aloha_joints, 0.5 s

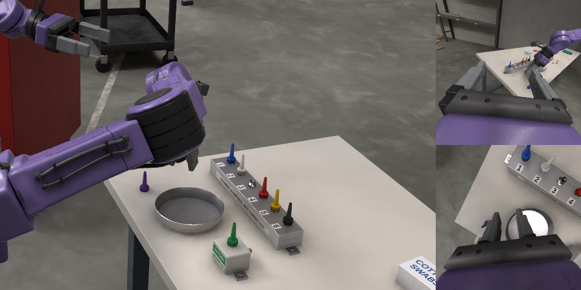R joints 116 15 67 95 84 65 18, 523 55 87, 29 24 -93, 66 -75 1, 34. L joints 113 124 78 129 -19 -47 131, 427 358 241, 74 -67 -10, -67 -74 0, 94. Torso joints 652. Camera -22 -1131 819, 41 78 -47, 90 -43 8
[1.964, 2.161, 1.363, 2.259, -0.334, -0.819, 2.283, 1.00, 2.026, 0.256, 1.168, 1.651, 1.462, 1.129, 0.311, 0.36, 0.652]

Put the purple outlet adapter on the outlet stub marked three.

[1.963, 2.160, 1.364, 2.260, -0.336, -0.817, 2.284, 1.00, 2.049, 0.203, 1.161, 1.891, 1.159, 0.965, 0.831, 0.36, 0.652]
